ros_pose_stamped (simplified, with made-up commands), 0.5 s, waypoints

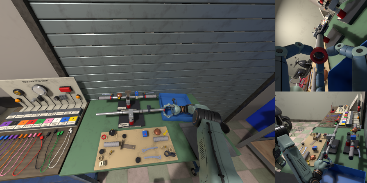R 557 -21 110, -3 100 0, 0 0 -100, 28, tips 0 -27 133, 18 9 131, -17 7 131. Base. Camera 57 207 740, 77 -2 -64, -3 -100 0
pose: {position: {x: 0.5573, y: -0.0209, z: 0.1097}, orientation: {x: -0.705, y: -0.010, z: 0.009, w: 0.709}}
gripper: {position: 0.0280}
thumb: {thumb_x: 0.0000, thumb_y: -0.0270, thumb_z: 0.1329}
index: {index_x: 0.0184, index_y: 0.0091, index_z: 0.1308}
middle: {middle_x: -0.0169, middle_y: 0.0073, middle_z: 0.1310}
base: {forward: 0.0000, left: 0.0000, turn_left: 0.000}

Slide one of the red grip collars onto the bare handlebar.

pose: {position: {x: 0.5574, y: -0.0158, z: 0.1086}, orientation: {x: -0.702, y: 0.008, z: 0.027, w: 0.712}}
gripper: {position: 0.0132}
thumb: {thumb_x: 0.0000, thumb_y: -0.0130, thumb_z: 0.1239}
index: {index_x: 0.0096, index_y: 0.0010, index_z: 0.1259}
middle: {middle_x: -0.0089, middle_y: 0.0022, middle_z: 0.1269}
base: {forward: 0.0000, left: 0.0001, turn_left: 0.001}
